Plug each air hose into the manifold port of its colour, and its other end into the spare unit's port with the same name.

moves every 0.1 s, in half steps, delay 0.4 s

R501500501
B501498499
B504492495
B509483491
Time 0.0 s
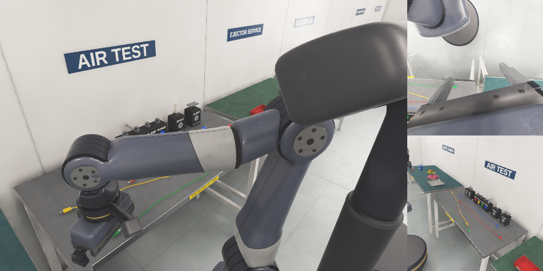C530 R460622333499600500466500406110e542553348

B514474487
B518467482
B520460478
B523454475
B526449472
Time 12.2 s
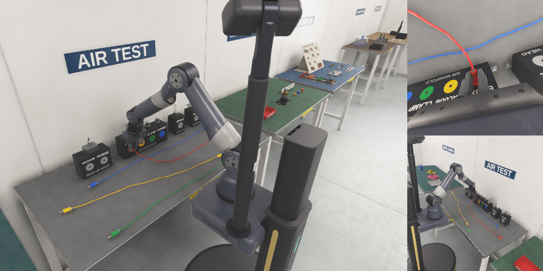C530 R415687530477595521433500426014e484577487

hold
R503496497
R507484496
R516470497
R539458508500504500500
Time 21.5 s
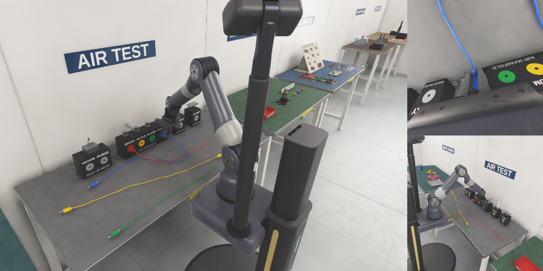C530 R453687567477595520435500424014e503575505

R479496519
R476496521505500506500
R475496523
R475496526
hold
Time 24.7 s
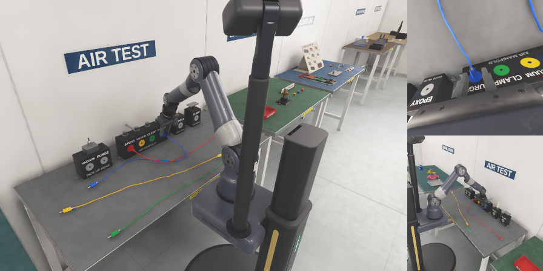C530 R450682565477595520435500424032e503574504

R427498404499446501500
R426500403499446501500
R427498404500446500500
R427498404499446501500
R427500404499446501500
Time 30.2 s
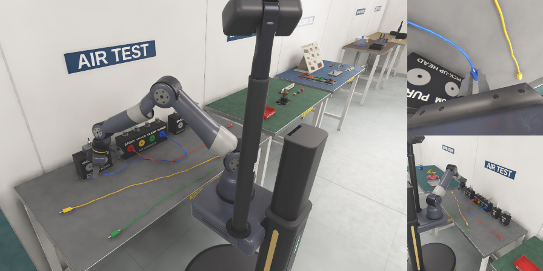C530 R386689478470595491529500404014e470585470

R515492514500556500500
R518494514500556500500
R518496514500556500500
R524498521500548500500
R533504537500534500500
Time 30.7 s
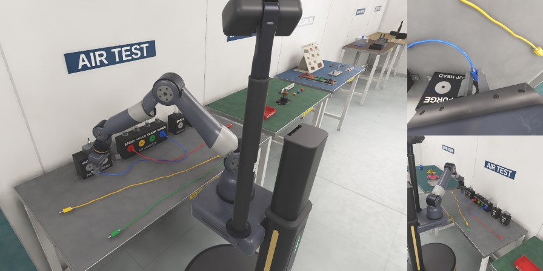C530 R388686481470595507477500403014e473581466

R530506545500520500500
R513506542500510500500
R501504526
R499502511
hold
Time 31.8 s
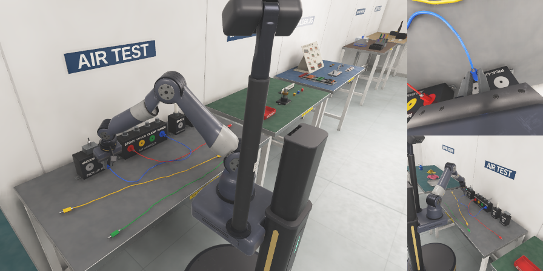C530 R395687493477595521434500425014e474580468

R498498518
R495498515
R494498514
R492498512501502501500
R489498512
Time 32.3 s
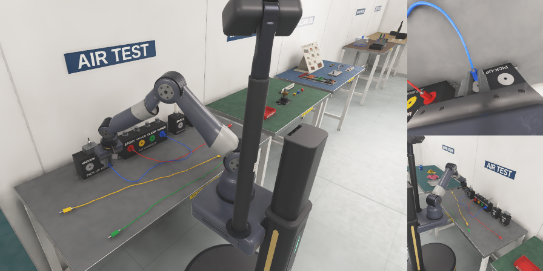C530 R395687497477595521434500425014e474581470

R489496512503500503500
R488496514
R483496518501500504500
R482496519503500506500
R479496522
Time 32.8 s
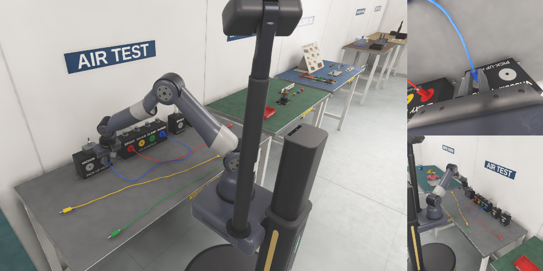C530 R392687500477595521433500426014e472583472

R478496523507500507500
R476496524
R479496522
hold
hold
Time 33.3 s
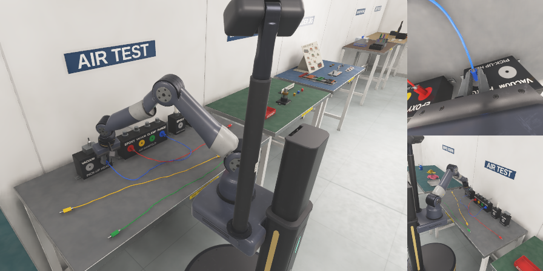C530 R391687502477595521433500425014e471585473

R494496508501500504500
R504496499499500501500
R507496496
hold
R504496502
R503496503
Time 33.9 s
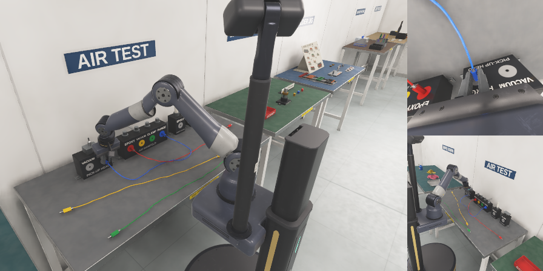C530 R390687502477595521434500425014e471585473

hold
hold
R501496501500500500518
hold
hold
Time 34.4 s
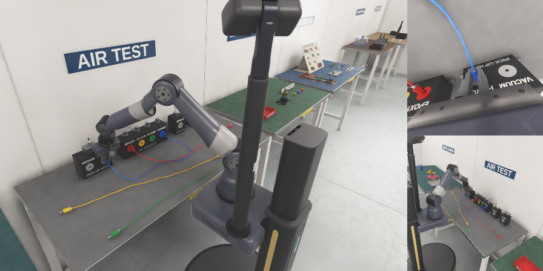C530 R390687502476595521434500425014e471584473

hold
hold
hold
R506490497
R512478495
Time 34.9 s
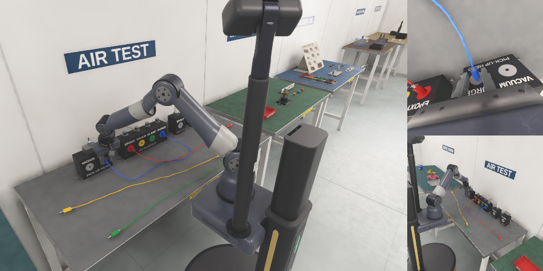C530 R390687502477595521434500425032e471584473

R530464495500502500500
R562452498500506500500
R592452509500520500500
R615466523500536500500
R627482534500550500500
R631492538500556500500
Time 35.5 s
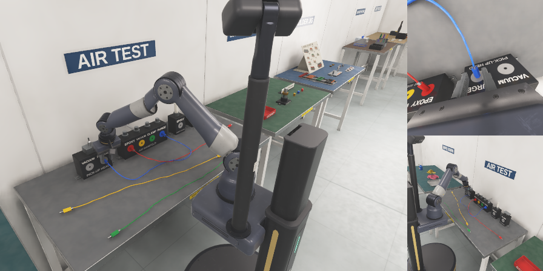C530 R392684501476595521433500425032e474581472

R631498541499558499500
R631500541500558497500
R631500541501558499500
R628498538500556500500
R631498538499558499500
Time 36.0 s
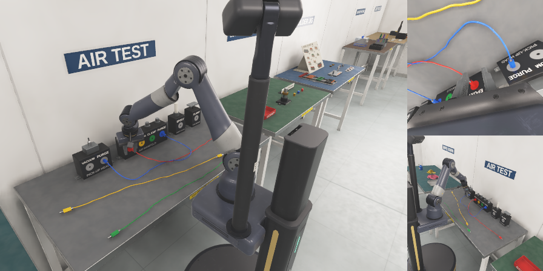C530 R423675507484595528412499453032e493566471

R631500538500558497500
R628500538500556497500
R631500538501558499500
R631502538500558500500
R631504538500558500500
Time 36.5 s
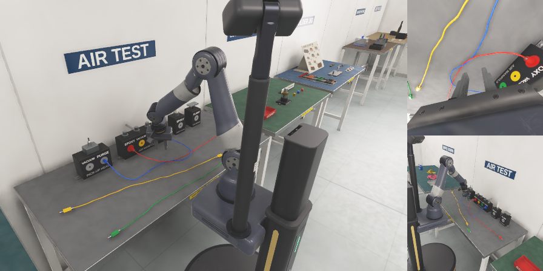C530 R458676518501595531400499506032e508559473

R630512537500558497500
R626522535500556497500
R616536533500548500500
R603548528500536500500
R575548521500520497500
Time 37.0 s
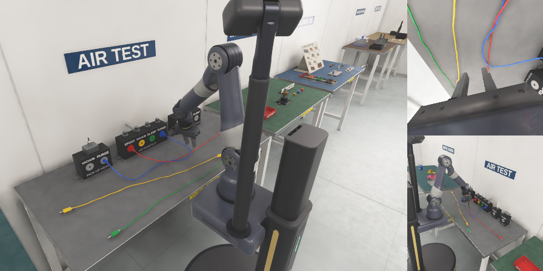C530 R493676528516595526417499556032e521556475

R547538514
R521524508501502499500
hold
hold
hold
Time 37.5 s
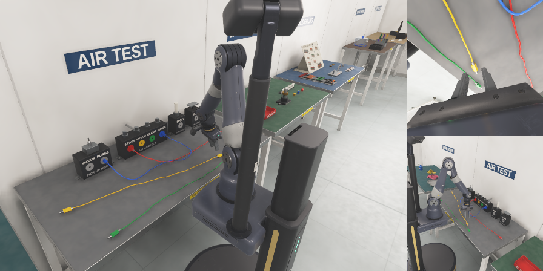C530 R520685535525595517444500583032e525558487

hold
hold
R500502500
R499502499
hold
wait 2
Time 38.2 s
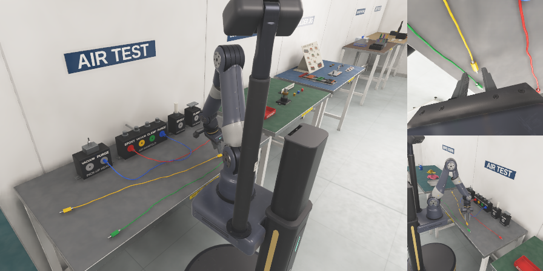C530 R524689536526595517445500584032e524560490

R504514502
R506528503500498500500
R508540503
R510544505
R510532505
R506516503
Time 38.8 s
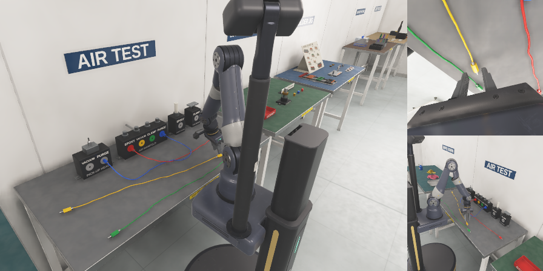C530 R524692536526595517445500583032e524560491

hold
R500500500
hold
hold
R500500500500500500468
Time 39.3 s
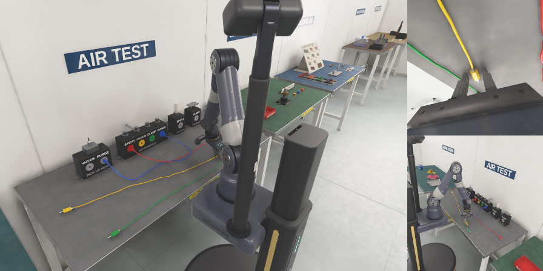C530 R526700537526595517444500583032e521565500

hold
hold
hold
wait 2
R499490499
R496478498
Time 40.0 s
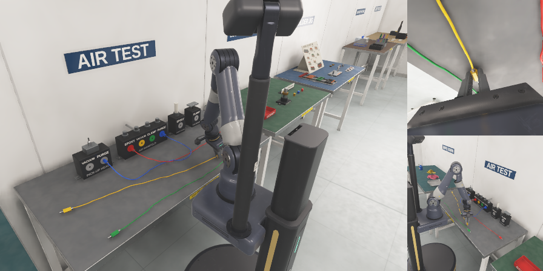C530 R526700537526595517444500583014e521565501

R485458498500492500500
R467436500500480500500
R450432499500466500500
R437446495499454501500
R425462495499446501500
R420476494500444500500
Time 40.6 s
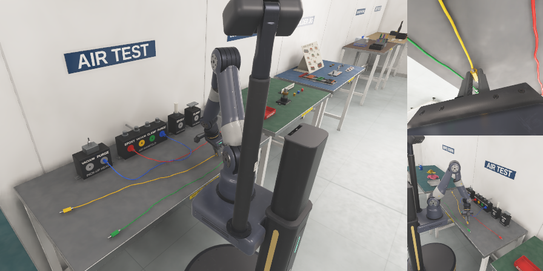C530 R524695537525595518442500582014e522562496

R420488494500444500500
R415494493499444501500
R415498493499444501500
R415500493500444503500
R414502491500444503500
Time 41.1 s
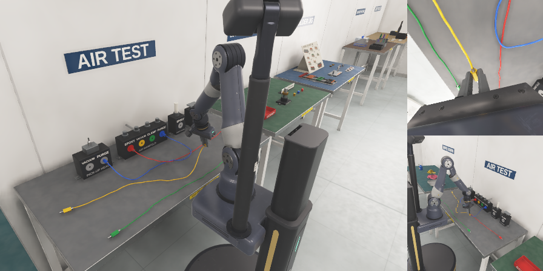C530 R507682536516595527413500550014e523557481

R417502489500444500500
R416500490500442500500
R418500490499444501500
R417502491499444501500
R416504490499444501500
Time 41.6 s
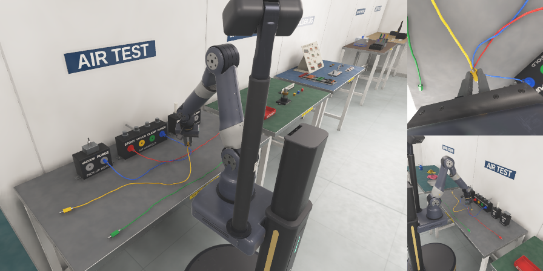C530 R483681534500595531400500499014e517558480

R413506493501444501500
R407508495501446501500
R401514500499458501500
R402520510499480501500
R419520514500494500500
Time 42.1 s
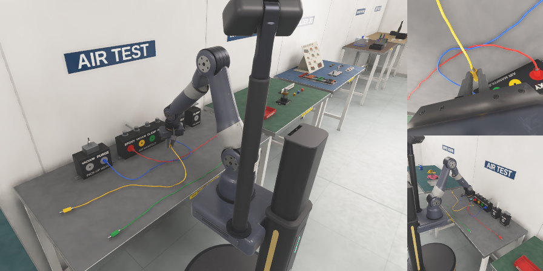C530 R462682532486595527412500452014e509561482

R447518513
R475510509
hold
hold
R503498500
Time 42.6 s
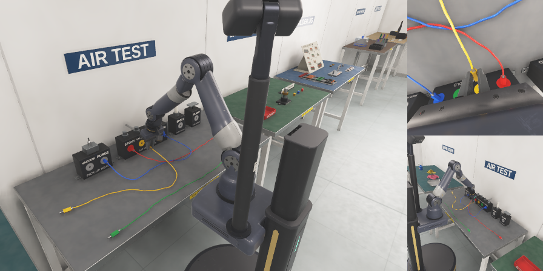C530 R434686533477595520434500425014e495570488

hold
R501498507
R502498520501498501500
R501498528
R499500525
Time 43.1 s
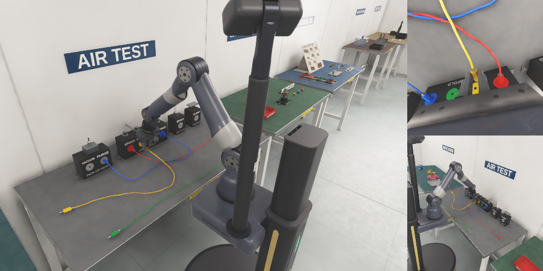C530 R431687534477595520434500425014e492572489

R493500519
R491498514
R488496511
R488498511501500501500
R486498515503500503500
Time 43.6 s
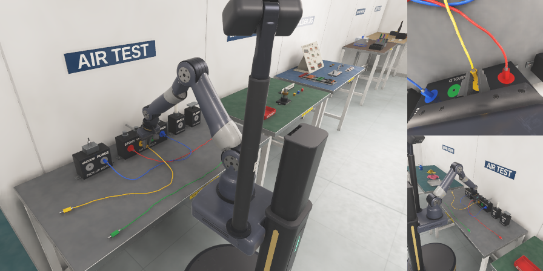C530 R430688540477595521435500424014e492573491

R483498518504500504500
R481498520505500506500
R478496523
R475496523
R473496524507500507500
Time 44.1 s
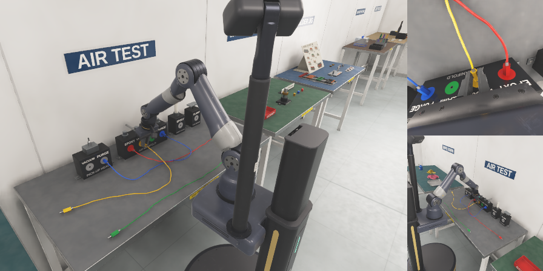C530 R428687542477595520435500424014e490575493

R473496524
R476496524507500510500
hold
hold
R492496510504500504500
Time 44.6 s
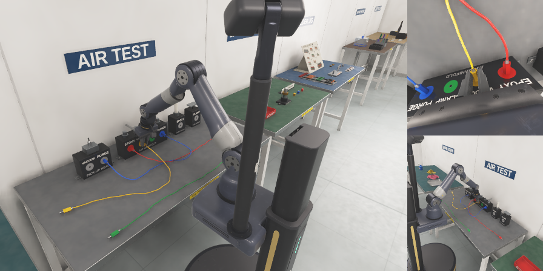C530 R427687543477595520435500424014e489576494

R503498500501500501500
R506498497
R506498497500500500500
R503498500
R500498503
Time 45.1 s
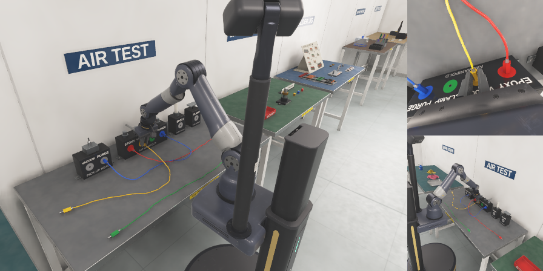C530 R426687543476595520435500424014e490576494

hold
hold
hold
R501498501500502500518
hold
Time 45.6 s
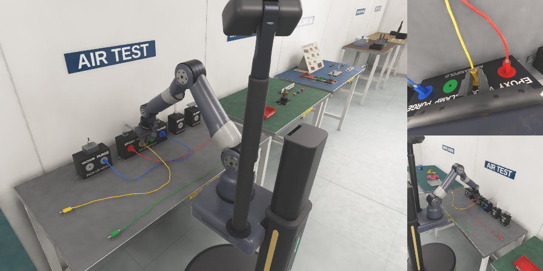C530 R426687543476595520435500424014e490576494

hold
hold
R501498499
hold
R503492497
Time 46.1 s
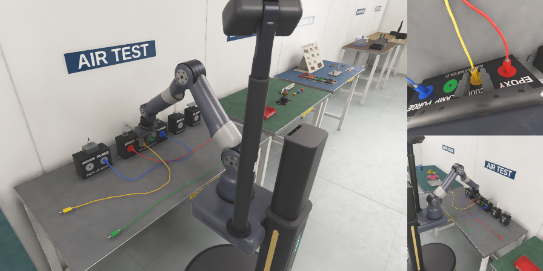C530 R426687543476595520434500425026e490576494

R507480493
R507464475500498500500
R499452448500494500500
R480452421501484501500
R461468400500470500500
R448482388500460500500
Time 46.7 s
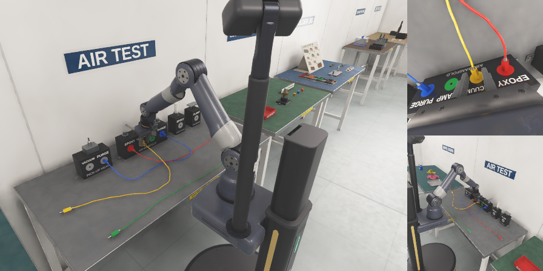C530 R427685542476595520434500425032e491575493

R441494389500456500500
R437498388500454500500
R438498386500454500500
R441498389499456501500
R439500388499456501500
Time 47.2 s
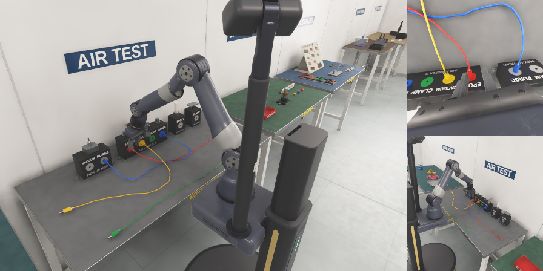C530 R419676520473595515451500413032e493568481

R439500388499454501500
R441498386499452499500
R441500389499454499500
R443506392499456501500
R445514391499454501500
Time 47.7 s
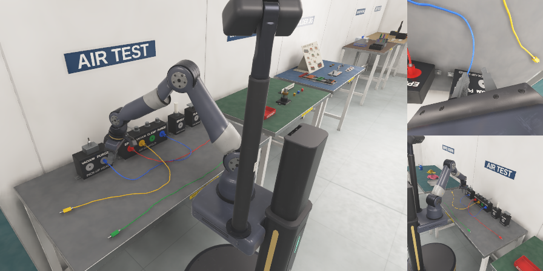C530 R402676490469595503492501400032e485571471

R446522392499454501500
R450534400499460501500
R459546416499472501500
R469544439499484501500
R482534462
